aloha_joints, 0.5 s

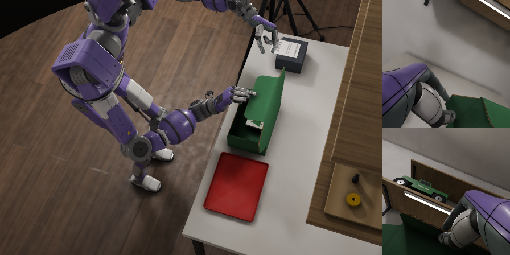R joints 56 26 -70 94 -95 -59 124, 568 0 221, 96 26 -7, 7 0 100, 0, tips 15 38 124, 17 54 126, 6 45 63, -10 43 56. L joints 39 48 -10 109 63 -45 61, 565 208 231, 29 -81 -50, -94 -34 0, 10, tips 15 -29 124, 15 -64 125, 6 -44 74, -10 -40 66. Torso joints 459. Base. Camera 786 -908 1654, -24 44 -87, 94 34 -9
[0.686, 0.841, -0.179, 1.904, 1.093, -0.779, 1.073, 0.10, 0.015, -0.029, 0.124, 0.015, -0.064, 0.125, 0.006, -0.044, 0.074, -0.010, -0.040, 0.066, 0.975, 0.455, -1.226, 1.634, -1.652, -1.036, 2.162, 0.00, 0.015, 0.038, 0.124, 0.017, 0.054, 0.126, 0.006, 0.045, 0.063, -0.010, 0.043, 0.056, 0.459, 0.000, 0.000, 0.000]

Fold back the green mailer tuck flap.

[0.724, 0.815, -0.212, 1.831, 1.111, -0.762, 1.018, 0.10, 0.015, -0.029, 0.124, 0.015, -0.065, 0.125, 0.006, -0.044, 0.074, -0.010, -0.041, 0.067, 1.019, 0.499, -1.092, 1.931, -1.017, -0.913, 1.663, 0.11, 0.015, 0.029, 0.124, 0.015, 0.067, 0.125, 0.006, 0.044, 0.068, -0.010, 0.042, 0.061, 0.459, 0.000, 0.000, 0.000]
